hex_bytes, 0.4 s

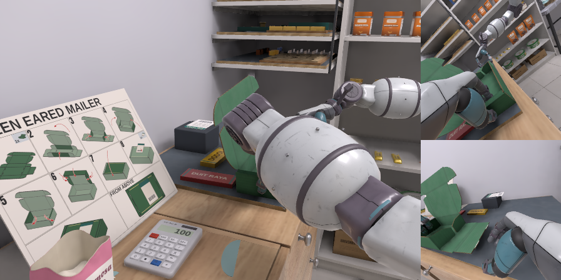R 321 379 1119, -25 71 -66, -94 0 35, 45, tips 21 23 153, 30 88 155, 6 88 155. L 135 369 783, -4 97 23, -41 20 -89, 6, tips 21 -45 153, 31 -71 154, 5 -72 155. Base. Camera 422, 0 31 95, 100 -1 0

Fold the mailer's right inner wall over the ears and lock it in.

93381C8C6800800800A708008118008008057FE8018077FE7FF7C382662880183DFFF80E8008018008008007FE81A7F2800800800
